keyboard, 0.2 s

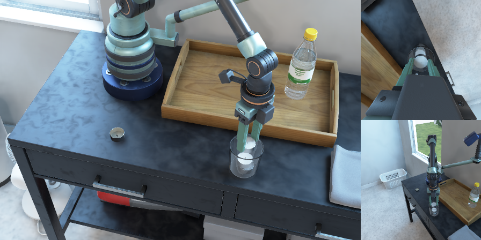R 164 803 682, 0 100 0, -74 0 -67, 37. Camera 1673, 1 73 68, 100 -1 0

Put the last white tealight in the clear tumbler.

> f22 x6
